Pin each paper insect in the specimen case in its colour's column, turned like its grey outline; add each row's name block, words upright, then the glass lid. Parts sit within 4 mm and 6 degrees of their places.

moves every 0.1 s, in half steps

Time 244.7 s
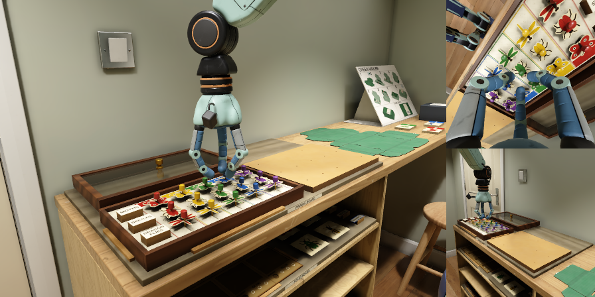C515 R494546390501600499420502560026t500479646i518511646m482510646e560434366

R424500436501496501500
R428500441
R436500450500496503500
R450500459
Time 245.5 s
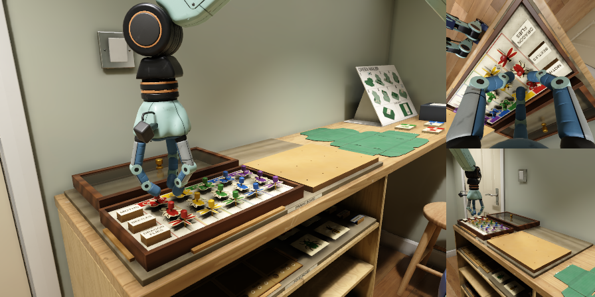C515 R474546372500600500418500557026t500479646i518511646m482510646e548440361

hold
hold
R501506501
R501516501
R503524500
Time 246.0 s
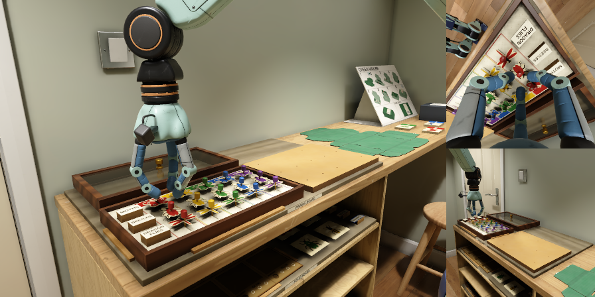C515 R474548372500600500418500557026t500479646i518511646m482510646e548441361

R501526501
R500524500
R500518500
R500508500
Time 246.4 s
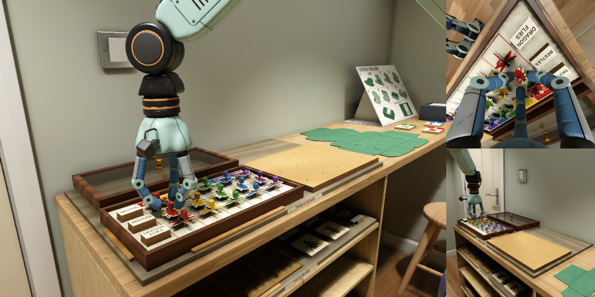C515 R474553372500600500418500557026t500479646i518511646m482510646e546443361

hold
Rt500504500i497498500m504498500
hold
Ri497498500m504498500
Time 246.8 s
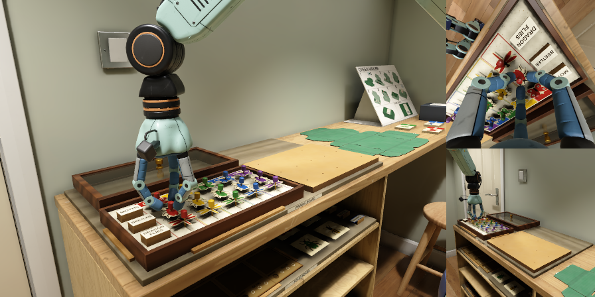C515 R474553372500600500418500557023t500481646i517510646m484510646e546443361

Rt500504500i496498500m504497500
Rm504497500
Rt500504500i496498500m504497500
Rt500504500i496498500m504498500
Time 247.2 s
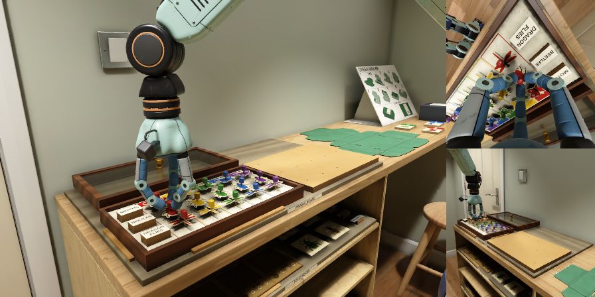C515 R474553372500600500418500557012t500486646i513508646m489506647e546443361

Ri496498500m504498500
Rt500500501i500499500m502499500
Rt500504498i494496496m507496496
Rt500510494i486492491m514492490
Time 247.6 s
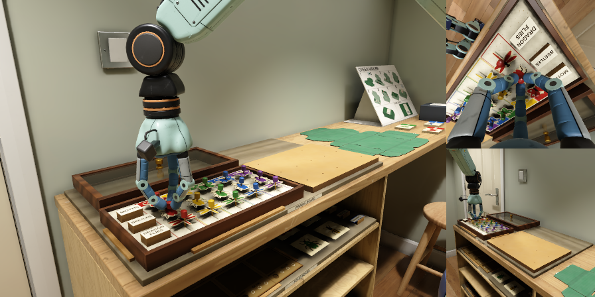C515 R474553372500600500418500557009t500488647i512507647m491505647e546443361

Rt500515491i481490488m518490487
Ri482490489
Rt500513493m516491489
Rt500510494i486491491m514492491
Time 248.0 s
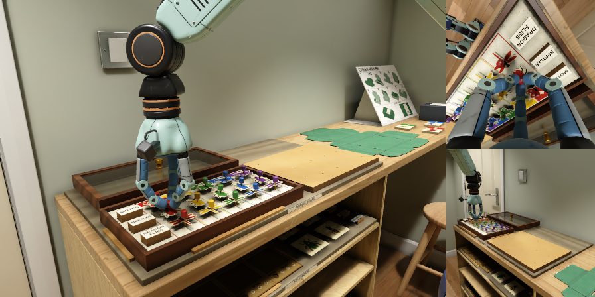C515 R474553372500600500418500557005t500489645i510506646m492504646e546443361

Rt500508496i489493493m511494493
hold
hold
R500498500
R500496500
